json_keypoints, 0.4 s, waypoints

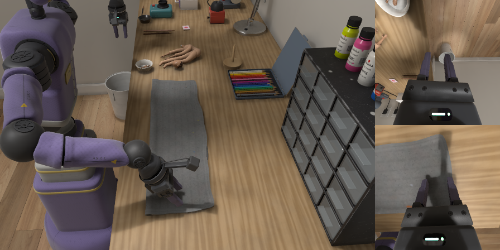R 417 -380 40, 49 -1 -87, -1 -100 0, 38. L 217 382 114, 0 0 -100, -99 15 0, 27. Camera 410 -833 689, 5 74 -67, 100 -7 0
{"right": {"points": [358.6, -378.6, 144.8, 417.2, -350.7, 39.8, 416.5, -409.0, 40.0]}, "left": {"points": [217.2, 382.1, 234.4, 193.9, 385.6, 114.4, 240.5, 378.7, 114.4]}}

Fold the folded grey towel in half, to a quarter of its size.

{"right": {"points": [357.8, -380.5, 123.4, 416.4, -354.7, 18.6, 415.8, -407.0, 18.4]}, "left": {"points": [217.3, 382.1, 234.5, 194.0, 385.5, 114.5, 240.6, 378.6, 114.5]}}
